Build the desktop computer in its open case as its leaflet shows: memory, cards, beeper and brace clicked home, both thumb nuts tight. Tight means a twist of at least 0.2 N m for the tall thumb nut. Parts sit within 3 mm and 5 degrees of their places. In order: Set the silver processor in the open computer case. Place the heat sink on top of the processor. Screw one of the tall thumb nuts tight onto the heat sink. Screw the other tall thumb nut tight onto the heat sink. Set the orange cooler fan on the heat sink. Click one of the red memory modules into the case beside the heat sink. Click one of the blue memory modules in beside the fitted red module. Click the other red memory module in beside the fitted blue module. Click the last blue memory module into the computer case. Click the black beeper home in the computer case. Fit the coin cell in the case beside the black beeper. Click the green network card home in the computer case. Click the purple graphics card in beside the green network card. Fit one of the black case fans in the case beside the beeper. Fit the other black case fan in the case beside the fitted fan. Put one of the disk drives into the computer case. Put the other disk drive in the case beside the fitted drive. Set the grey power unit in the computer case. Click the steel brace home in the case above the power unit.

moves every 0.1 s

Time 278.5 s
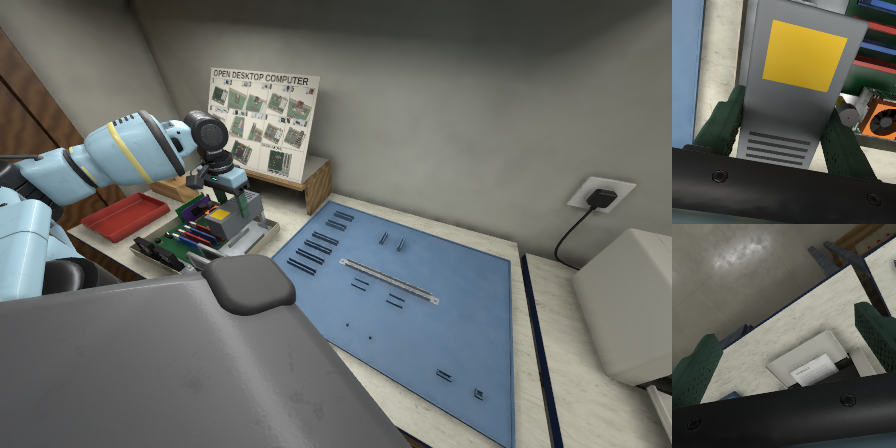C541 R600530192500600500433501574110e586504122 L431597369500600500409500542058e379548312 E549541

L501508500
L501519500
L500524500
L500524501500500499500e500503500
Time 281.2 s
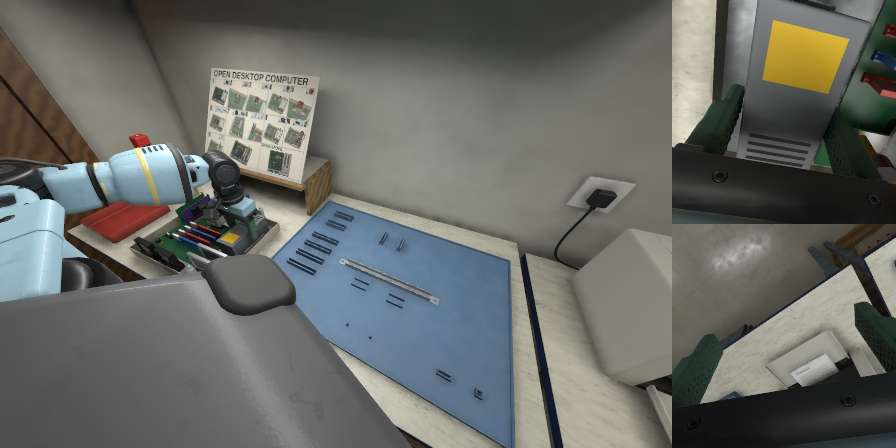C541 R600530192500600500433500574110e586504122 L431618370500600501409499541064e380548314 E549541

L500491499
L499475499
L505465498500503500500e499503499
L515465495500507500500
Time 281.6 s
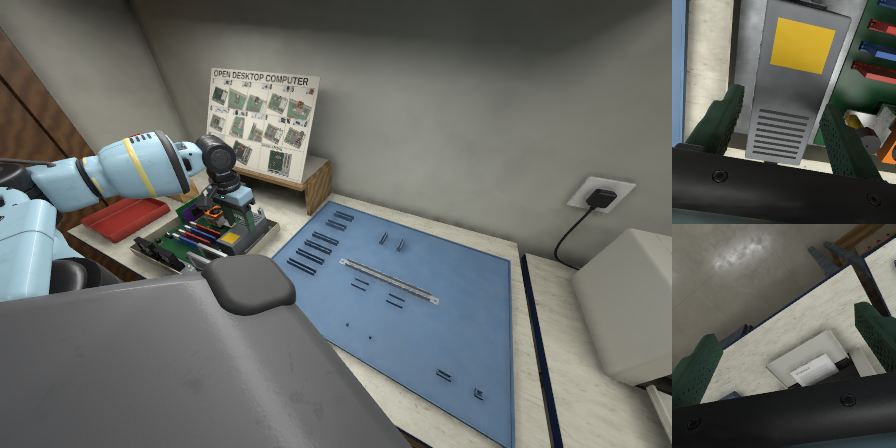C541 R600530192500600500433501574110e586504122 L432607369500600501410499544064e379548313 E549541

L526473492499512500500
L533485489499515500500
L538493487500517500468
L538497487500518500500
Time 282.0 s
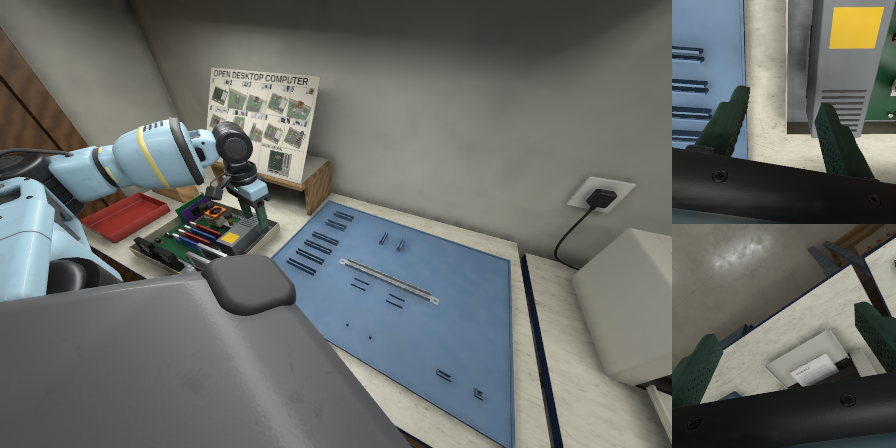C541 R600530192500600500433501574110e586504122 L447601364500600501423499564048e384547318 E549541

L538498487500518500500
L538499487500517500500
L538500487499518500500
L538500487499518500500
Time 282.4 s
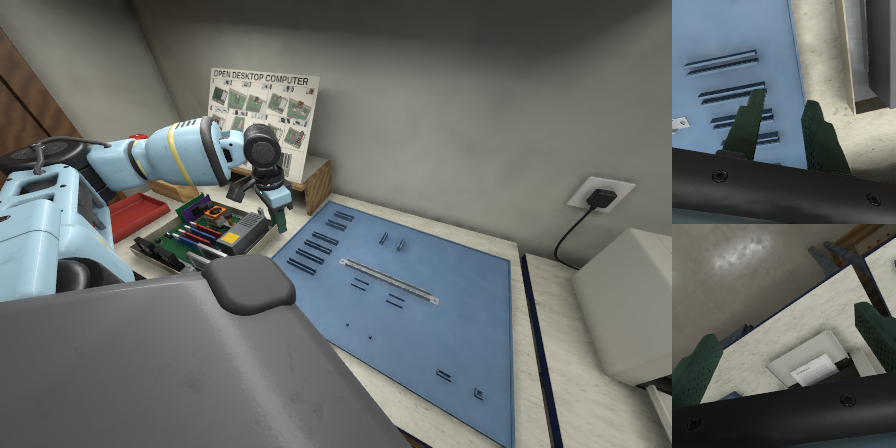C541 R600530192500600500433501574110e586504122 L462601359500600500440500580032e392546327 E549541

L538500487500518499500
L538500487500517499500
L538500487500517500500
L538500487500518500500
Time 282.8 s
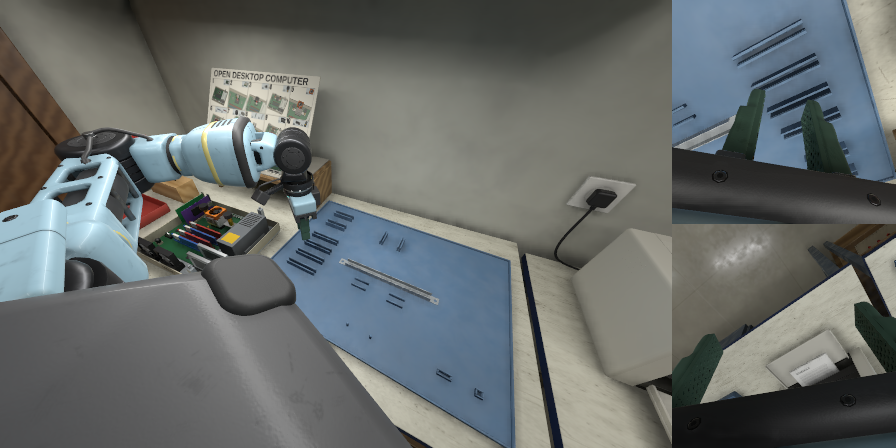C541 R600530192501600500433501574110e586504122 L481601353500600500467500594032e404545336 E549541

L538500487500518499500e531495518
L538500488500517499500
L538499488500517500500
L538500487499517500500
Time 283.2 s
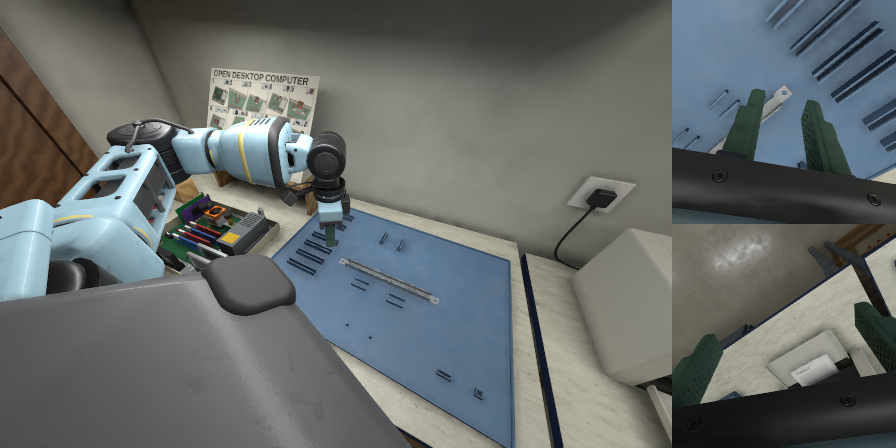C541 R600530192501600500433501574110e586504122 L496600348500600500490500600032e419543344 E549541

L538501487500518500500
L537501487500518499500
L538501487500517499500e539496507
L538503487500517500500
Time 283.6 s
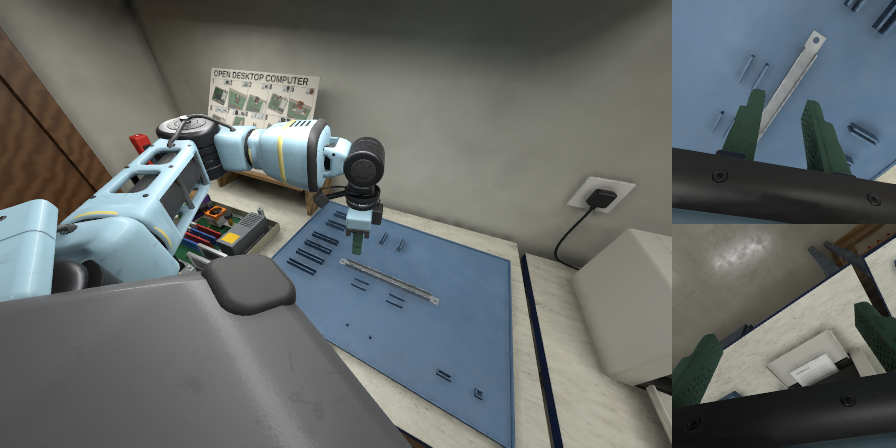C541 R600530192501600500433501574110e586504122 L515601342500600500520500598032e436543348 E549541

L537505487500517500500
L537508487500517499500
L533511489500516499500
L525516492500512500500
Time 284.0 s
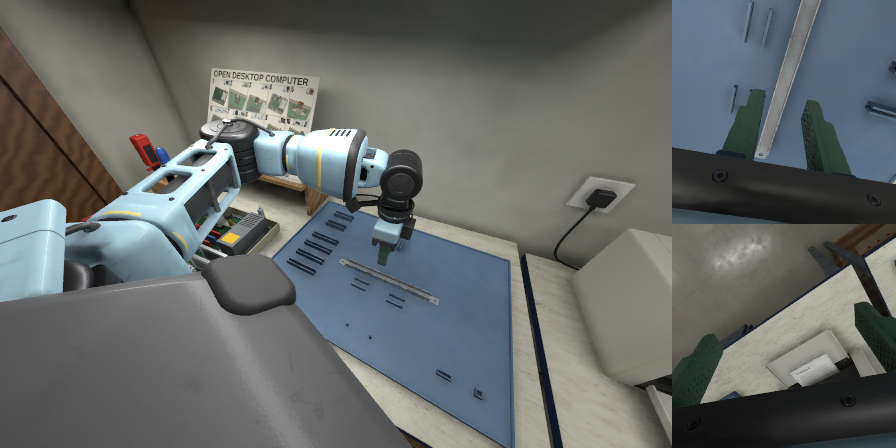C541 R600531192500600500433501574110e586504122 L530605337500600500544500590032e453544349 E549541

L515515495500507500500
hold
L500501500
hold
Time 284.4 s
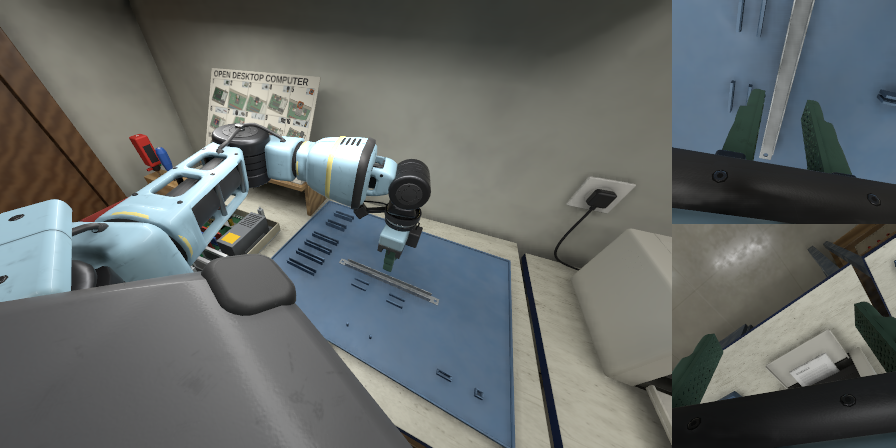C541 R600531192500600500433501574110e586504122 L533608336500600500548500588032e457546349 E549541

hold
L500513500
L500526501e501507500
L500532501
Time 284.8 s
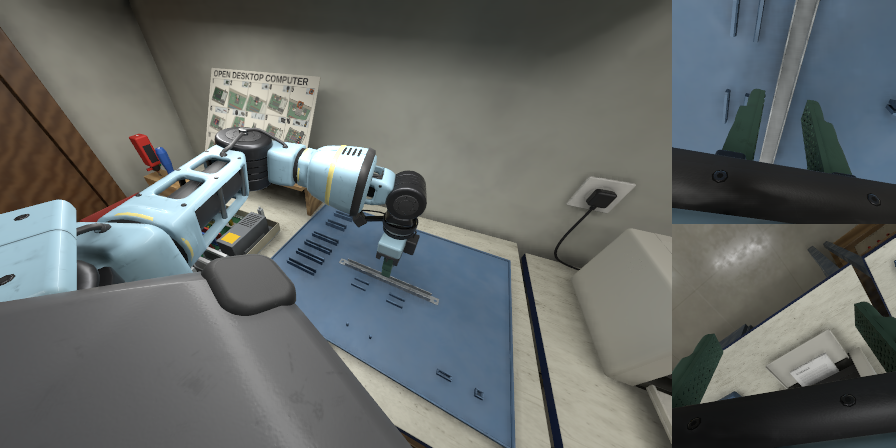C541 R600530192500600500433500574110e586504122 L532614336500600500548500588032e457548349 E549541

L500530501
L500526499
L500519499
L500510500
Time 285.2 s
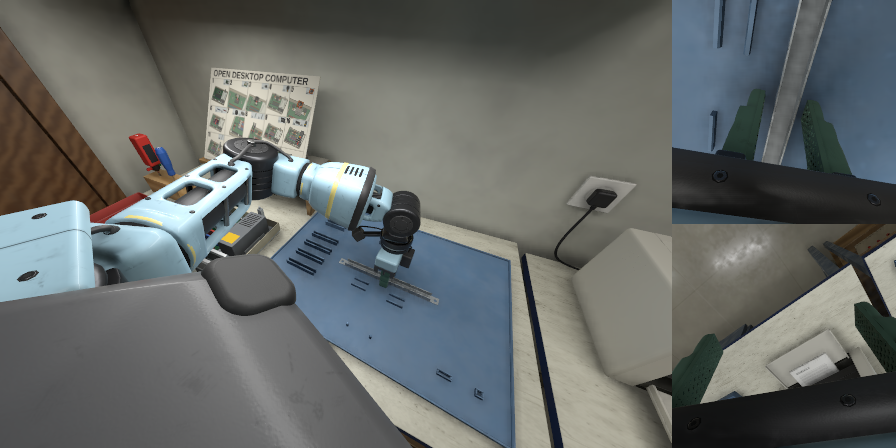C541 R600530192500600500433500574110e585504122 L532626336500600500548500588032e459553348 E549541

hold
hold
L500499500500499500468
hold
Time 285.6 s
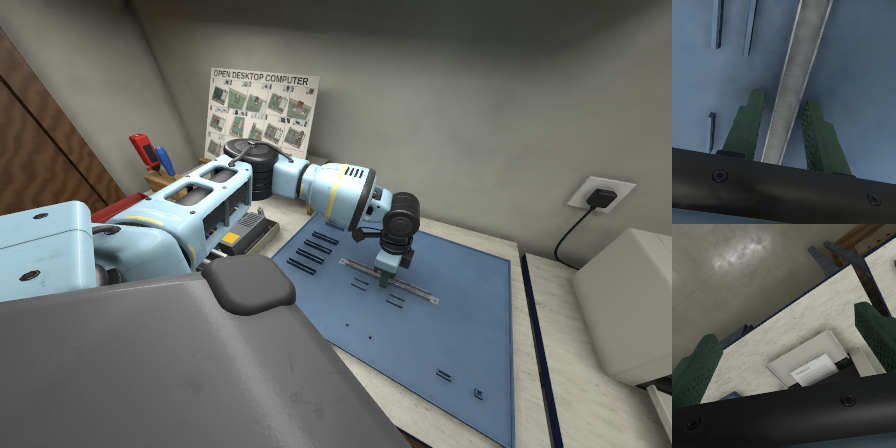C541 R600530192500600500433501574110e585504122 L532626336500600500547500588025e459553348 E549541

hold
hold
L500499500
L500492500
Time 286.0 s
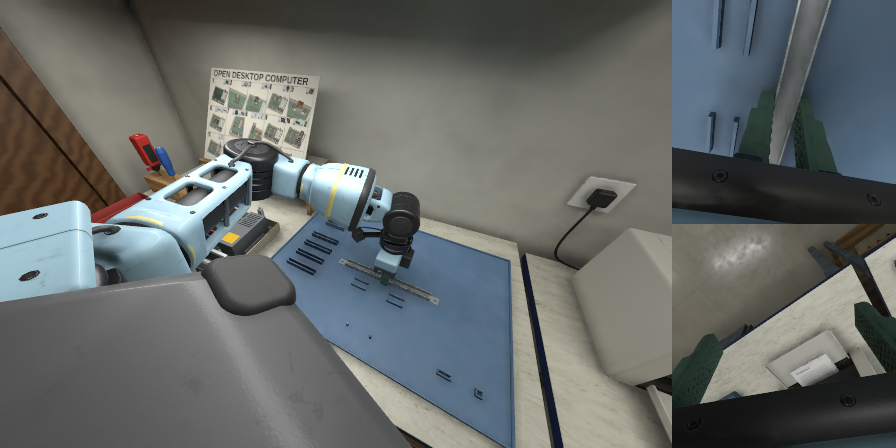C541 R600530192500600500433501574110e585504122 L532625336500600500547500588017e459553348 E549541

L500484500
L500478500
L499477500
L500484500
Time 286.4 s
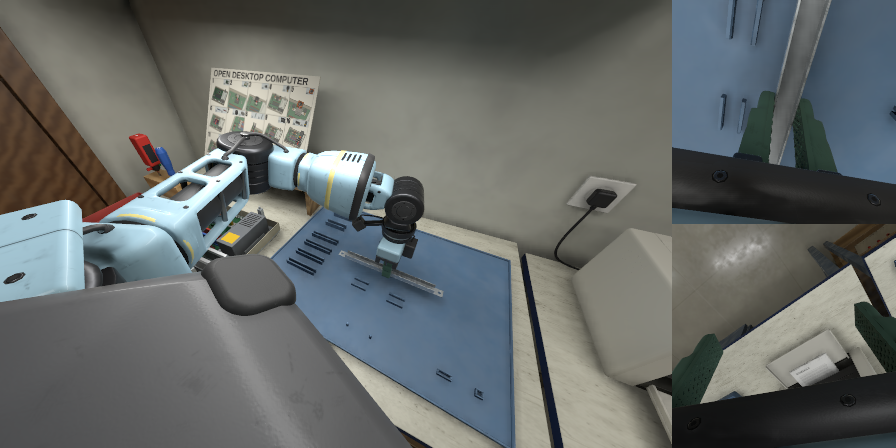C541 R600530192500600500433500574110e586504122 L532616336500600500547500588017e457550349 E549541

hold
hold
hold
L495485501500498500500e494490501
L487470503500495500500e484484502
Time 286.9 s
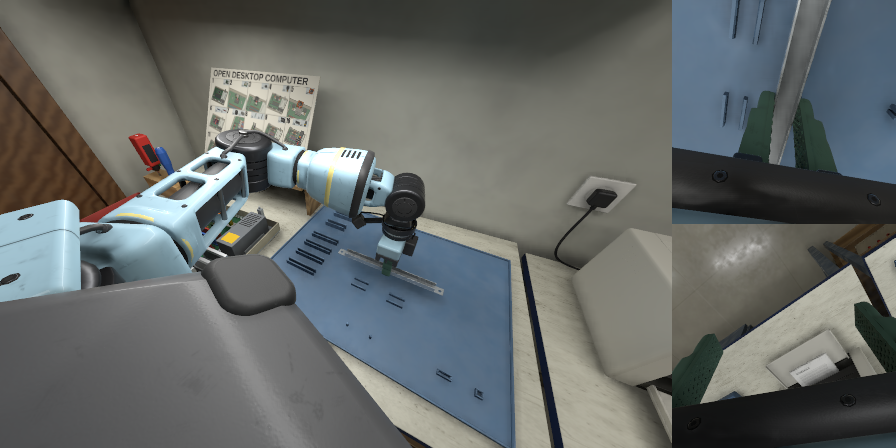C541 R600530192500600500433500574110e585504122 L532613336500600500546500589017e456547349 E549541

L475468506500490500500e471485502
L464474508500484500500
L459482510500482500500
L458488510500482501500
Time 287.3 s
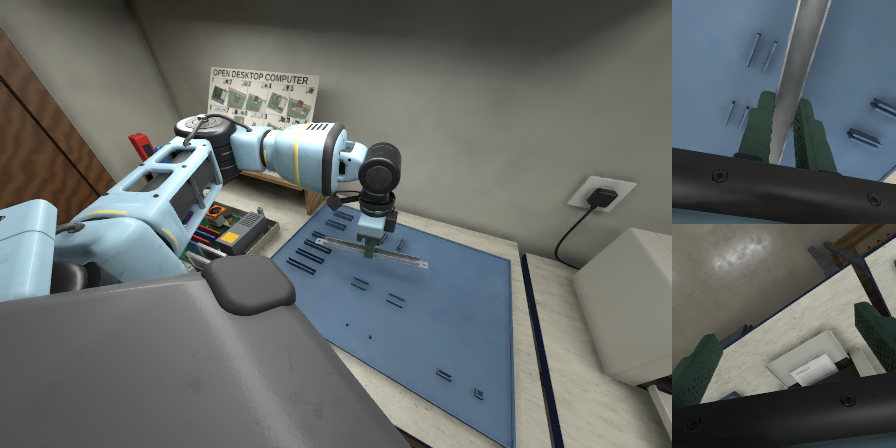C541 R600530192500600500433500574110e585504122 L517601340501600500526500597017e441542349 E549541

L459493510500482501500
L459496509500482500500
L458498509500481500500
L458499510500481501500
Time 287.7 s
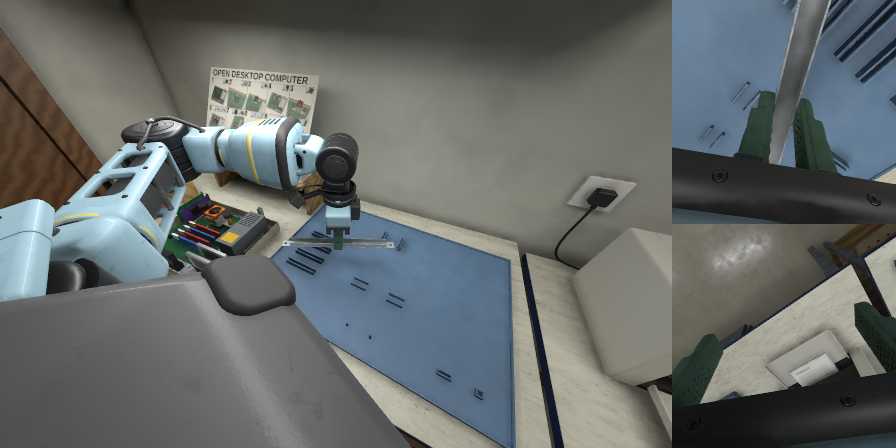C541 R600530192500600500433500574110e585504122 L499599343501600500498500600017e421543345 E549541

L459500510500482501500
L459500510500482500500
L459499509500482500500
L459499509500482501500
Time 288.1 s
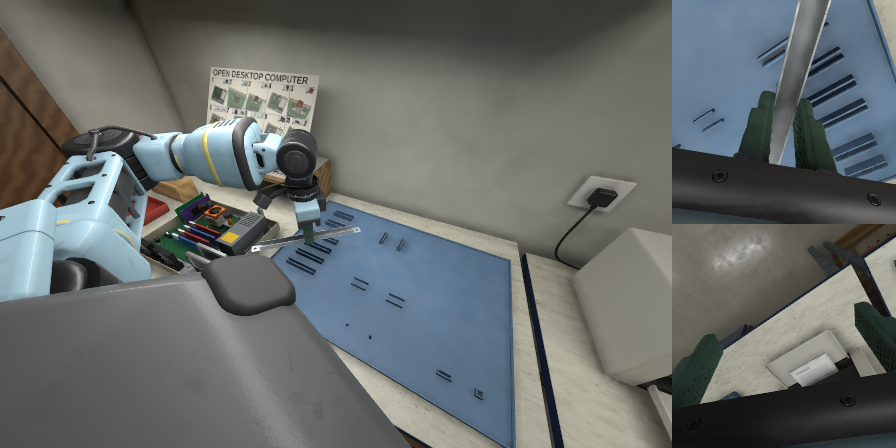C541 R600530192500600500433500574110e585504122 L480599348501600501470500595017e404545336 E549541

L459500509500482500500
L459500510500482500500
L459499510500482500500
L459499509500482501500
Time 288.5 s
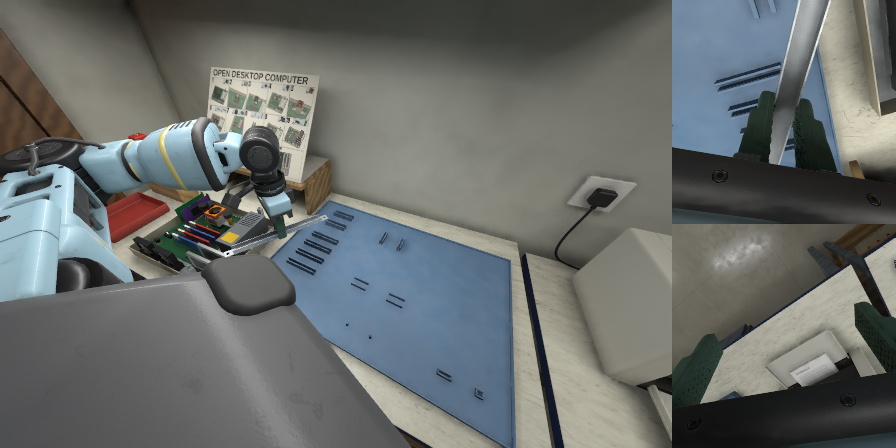C541 R600530192500600500433500574110e585504122 L462599352501600501445500583017e390546325 E549541

L458499509500481501500e475505474
L459499510500481500500e478506474
L459500510500482500500e480506474
L459500509500482500500
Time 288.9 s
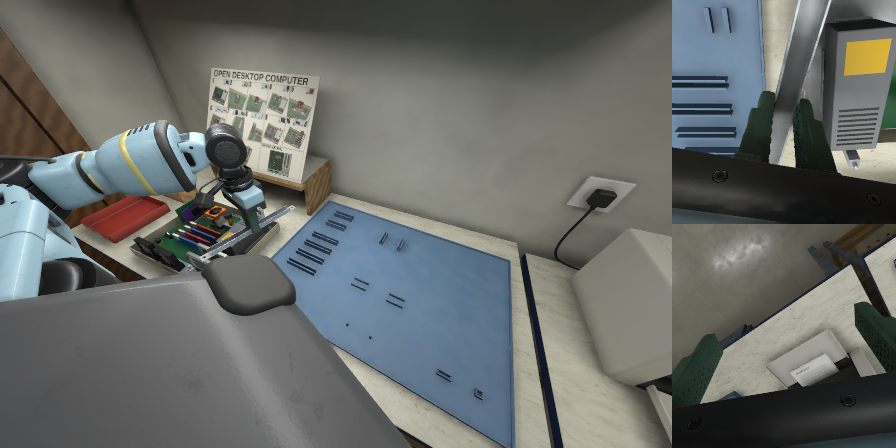C541 R600530192500600500433500574110e586504122 L446599355501600500426500567017e380548313 E549541

L459499509500482500500
L461500509500483501500
L472506507500488501500
L485511504500493500500e496505493
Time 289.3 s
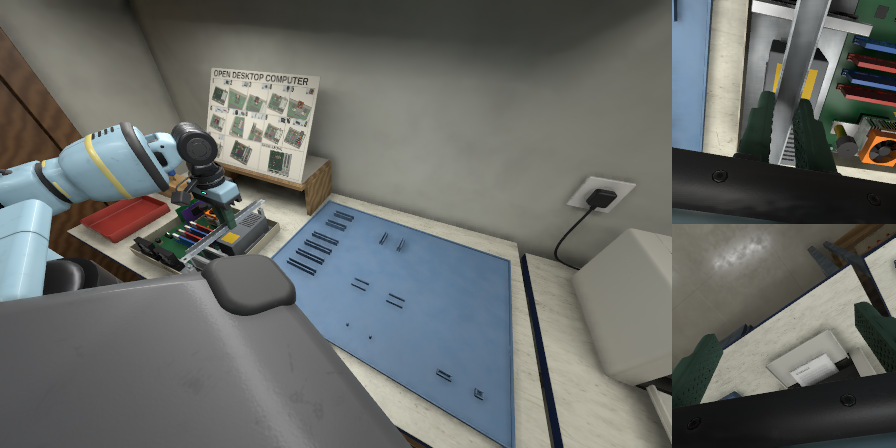C541 R600530192500600500433500574110e586504122 L429600359500600500411500545017e374549304 E549541

L493509502e499504497
hold
hold
hold
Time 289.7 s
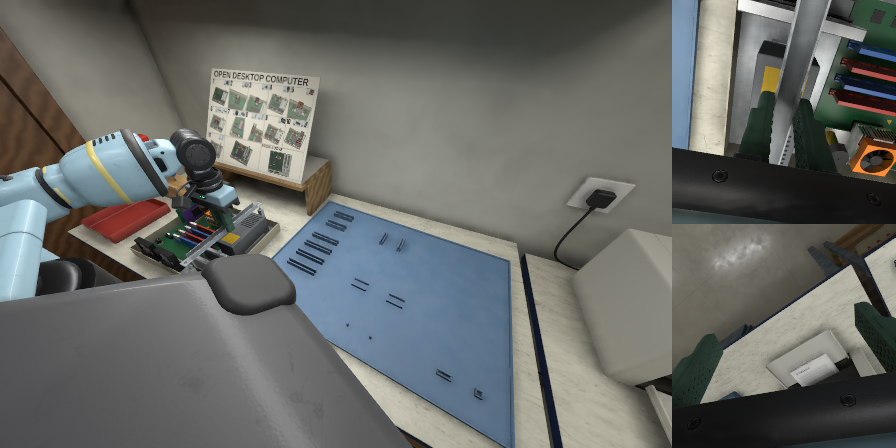C541 R600531192500600500433500574110e586505122 L426603360500600500409500542017e374550303 E549541

L501505500
L501510500501499500500
L501509500
L501506499
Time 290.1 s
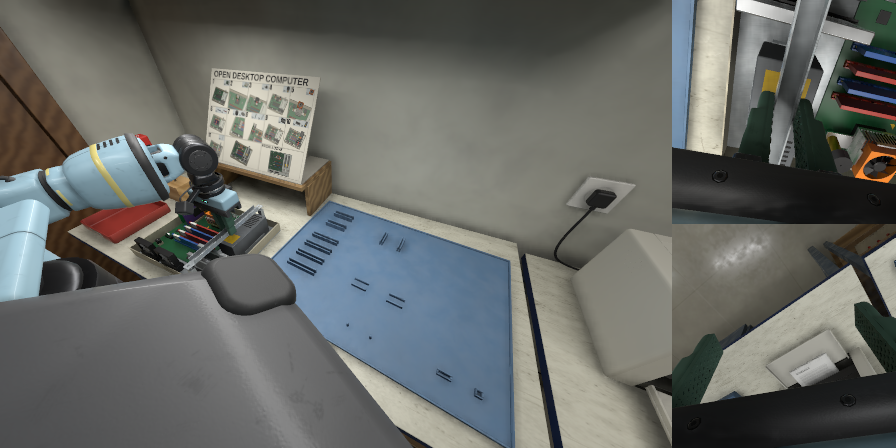C541 R600531192500600500433500574110e586505122 L426606360500600501409500541017e374550303 E549541

L500505499
L500505499
L500504499
L500504499
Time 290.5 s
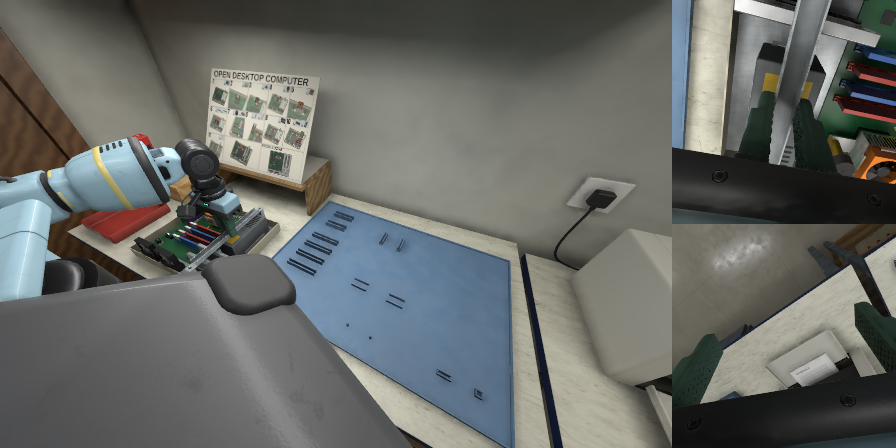C541 R600531192500600500433501574110e586504122 L427608360500600501409499541017e374550303 E549541

L500504499
L500505499
hold
hold
L500501499
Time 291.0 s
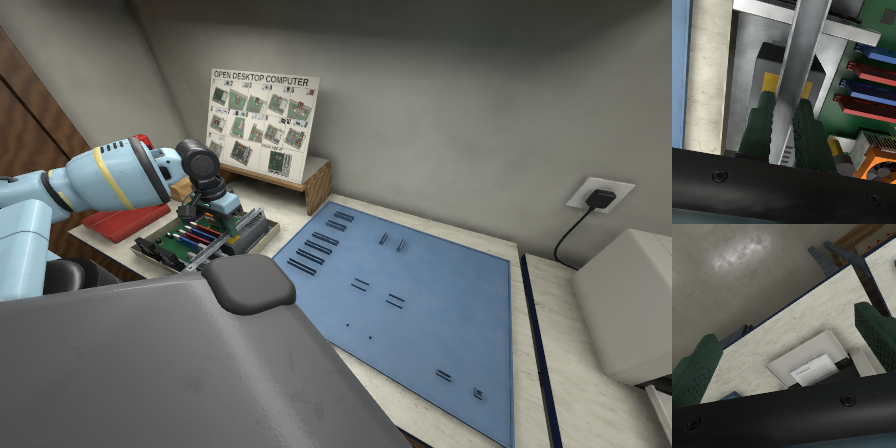C541 R600531192500600500433500574110e586505122 L426608360500600501409500541017e374550303 E549541

L500498499
hold
hold
L500498499499500500514
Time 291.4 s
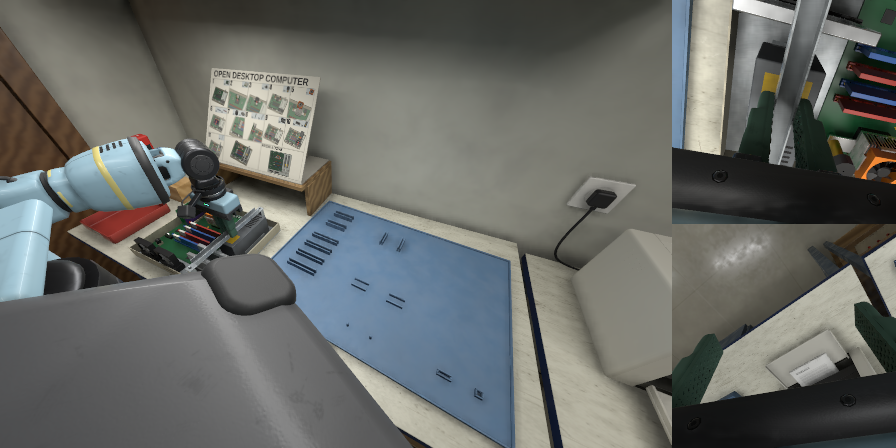C541 R600531192500600500433501574110e586504122 L426608360500600501409500541017e374550303 E549541

L500498499499500500507
L500496499
L501485500
L501471501e500502500
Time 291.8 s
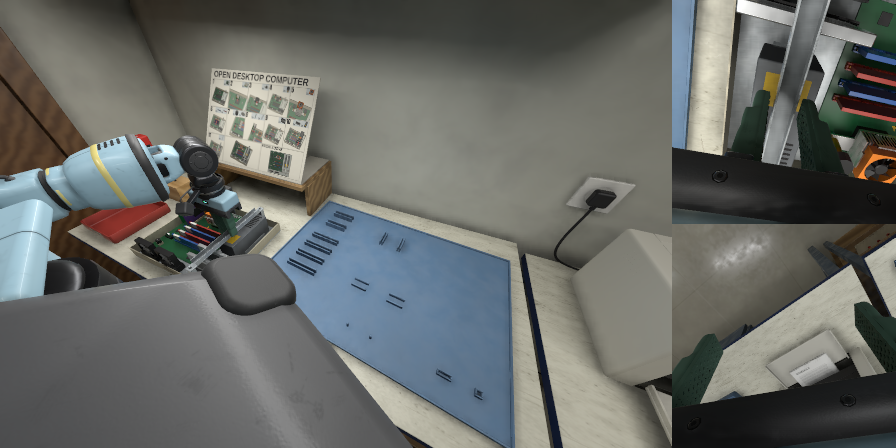C541 R600531192500600500433501574110e586505122 L426606360500600500409500541024e374549303 E549541

L500458499e501503501
L498451497e501495502
L494451489e497484495
L489457481500500500536e493475485
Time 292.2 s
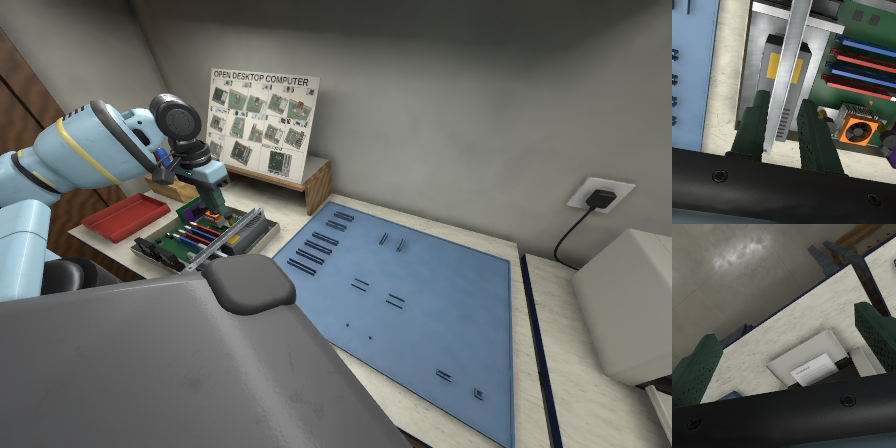C541 R600531192501600500433501574110e586504122 L426585357501600501409500541024e373547303 E549541

L483464471e488472470
L480471465e487470460
L482481467e490472459
L485489474e493481465
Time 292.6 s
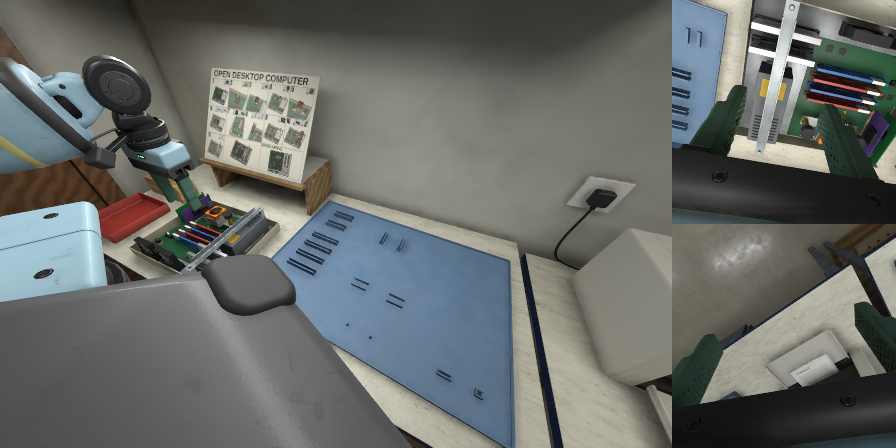C541 R600530192500600500433501574110e586504122 L418571344501600501409500541060e368534287 E549541

L491496485
L497499495499500500500
L500501500
hold
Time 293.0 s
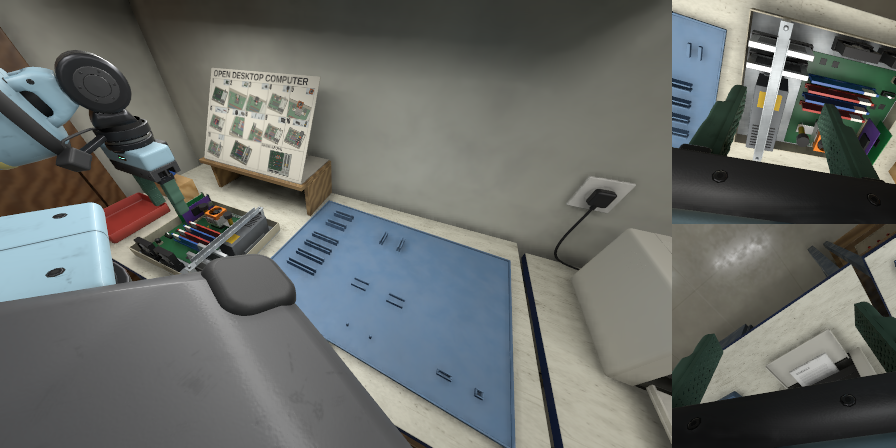C541 R600530192500600500433501574110e586504122 L416570340501600501409500541060e368532282 E549541

hold
hold
hold
hold
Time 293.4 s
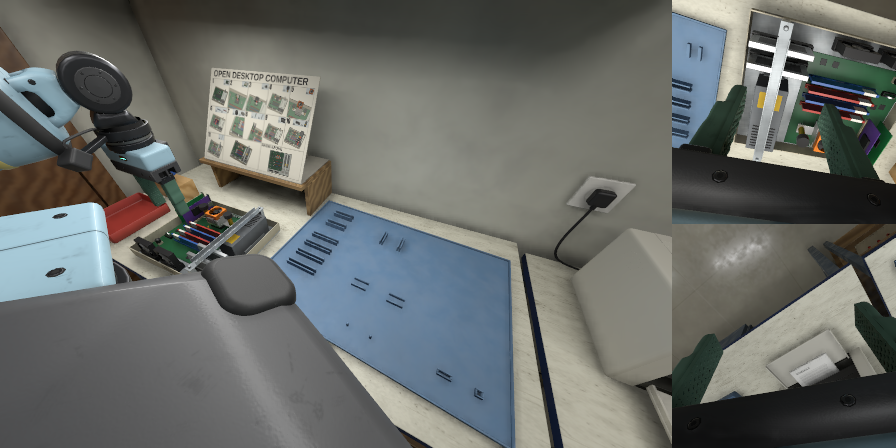C541 R600530192500600500433500574110e586504122 L416570340501600501409500541060e368532282 E549541

hold
hold
hold
hold
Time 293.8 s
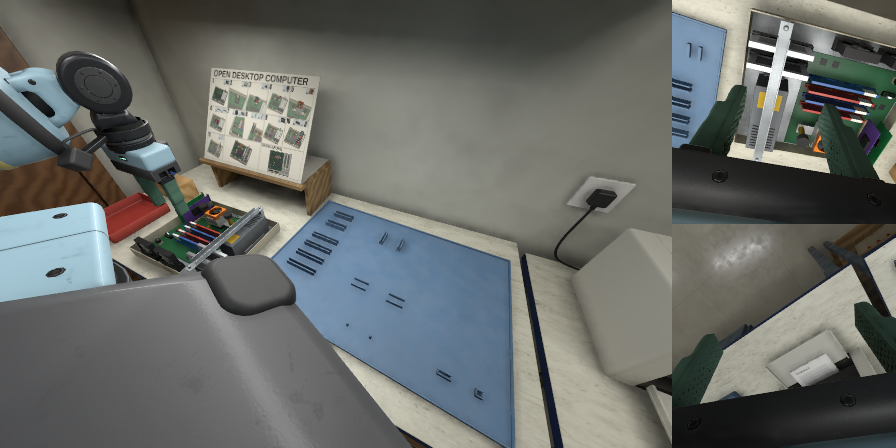C541 R600530192500600500433500574110e586504122 L416570340501600501409500541060e368532282 E549541

done
